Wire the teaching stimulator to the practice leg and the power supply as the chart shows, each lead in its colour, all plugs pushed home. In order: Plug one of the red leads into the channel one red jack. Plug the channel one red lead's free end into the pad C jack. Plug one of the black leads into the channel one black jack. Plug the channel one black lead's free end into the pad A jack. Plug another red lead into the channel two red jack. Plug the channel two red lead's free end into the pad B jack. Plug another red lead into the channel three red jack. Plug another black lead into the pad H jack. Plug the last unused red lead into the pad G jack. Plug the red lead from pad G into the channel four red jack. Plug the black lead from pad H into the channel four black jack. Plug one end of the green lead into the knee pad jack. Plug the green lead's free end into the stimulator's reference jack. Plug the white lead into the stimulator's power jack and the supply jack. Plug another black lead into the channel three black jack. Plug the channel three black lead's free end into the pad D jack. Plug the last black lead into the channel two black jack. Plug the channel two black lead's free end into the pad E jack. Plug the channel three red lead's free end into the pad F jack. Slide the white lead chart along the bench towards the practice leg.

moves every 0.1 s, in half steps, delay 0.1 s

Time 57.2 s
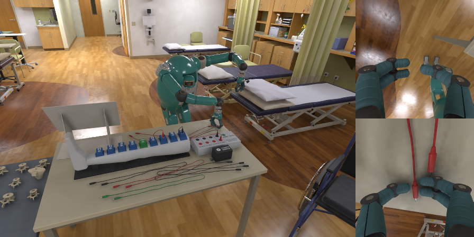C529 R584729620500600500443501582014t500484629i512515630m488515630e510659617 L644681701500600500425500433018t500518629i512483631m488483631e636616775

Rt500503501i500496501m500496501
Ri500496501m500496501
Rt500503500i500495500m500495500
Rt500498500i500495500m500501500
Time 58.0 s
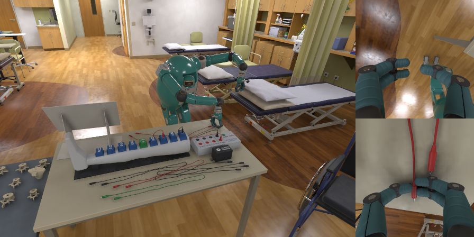C529 R584729620500600500443500582004t500488628i512508630m488509630e510659617 L644680701500600500425500433018t500518629i512483631m488483631e636616775

hold
Ri500486492
hold
hold
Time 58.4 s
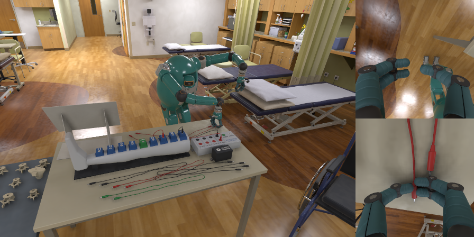C529 R584729620500600500443500582002t500489628i512507629m488509630e510659617 L644680701500600500425500433018t500518629i512483631m488483631e636616775

R498474499
R497448497497498497500
R492430492487486485500
R486426487475474476500
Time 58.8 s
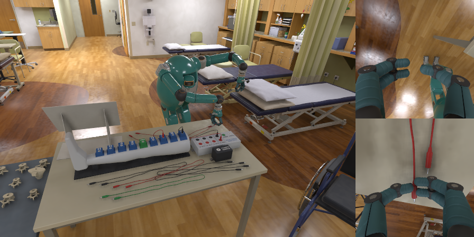C529 R583722620503600497441504581002t500489629i512507630m488509630e508656615 L644680701500600500425500433018t500518629i512483631m488483631e636616775

R481428479464466471500
R480440471459464469500
R478454466456466470500
R477464462455466474500
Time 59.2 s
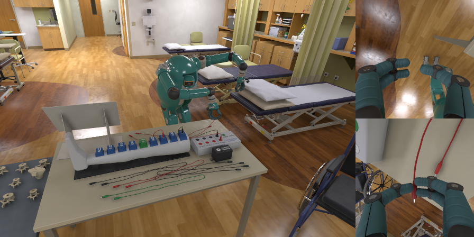C529 R580707614528593474428538558002t500489629i512507630m488509630e494649606 L644680701500600500425500433018t500518629i512483631m488483631e636616775

R477472457451466477500
R479480454449470478500
R481484453446472479500
R481486453444472482500
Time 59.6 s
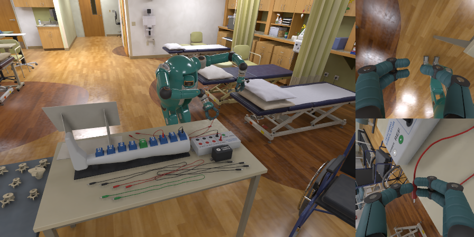C529 R575700602555568451428568514002t500489629i512507630m488509630e476647602 L644680701500600500425500433018t500518629i512483631m488483631e636616775

R482486451443476486500
R483488449440480487500
R484492447438482488500
R483494444436484492500
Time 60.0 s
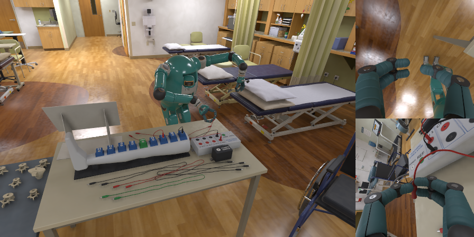C529 R572697591569536438436571471002t500489629i512507630m488509630e465650602 L644680701500600500425500433018t500518629i512483631m488483631e636616775

R484494443436488496500
R485492439437490499500
R486492433439494506500
R485492426441496516500
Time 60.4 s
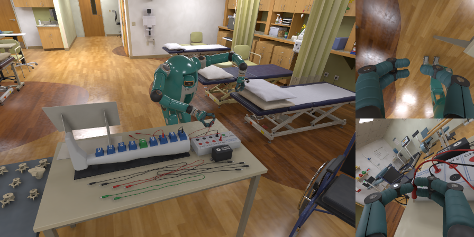C529 R569695577575506434440548437002t500489629i512507630m488509630e461654604 L644680701500600500425500433018t500518629i512483631m488483631e636616775

R489492416447498527500
R491492406452500534500
R495500402461500535500
R500510404467500529500
